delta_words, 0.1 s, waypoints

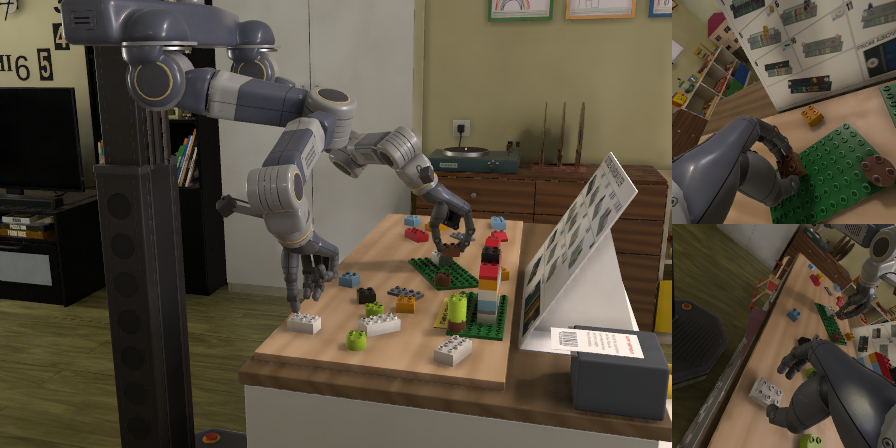R -57 386 1048, 0 100 1, 39 -1 92, 43, tips 16 18 124, 24 76 125, 6 76 125, -10 40 66, -21 39 60. L 237 384 1352, 0 100 1, -98 0 -18, 27, tips 15 -25 124, 24 -67 125, 7 -66 125, -10 -42 56, -22 -41 51. Base. Camera 456, 0 24 97, 100 1 0

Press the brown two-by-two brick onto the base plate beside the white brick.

R left 1 near 1 tipaway 0 open 1t500500500i501500500m500500500r500500500l501500499 L left 2 down 22 away 2 tipaway 0 close 14t501488497i499505499m500508498r501501501l501501501 B500500500
